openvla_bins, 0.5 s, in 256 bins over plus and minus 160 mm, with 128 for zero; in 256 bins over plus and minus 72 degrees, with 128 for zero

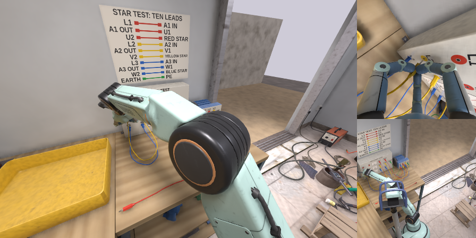R -271 4 626, -25 30 92, 69 -62 39, 6, tips 0 -12 133, 7 4 131, -11 9 133. Base. Head -24 30. Camera 1307, 0 -86 -51

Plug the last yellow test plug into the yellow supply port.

125 125 133 129 129 128 0 128 128 128 128 128 128 128 128 128 128 128 128 128 128
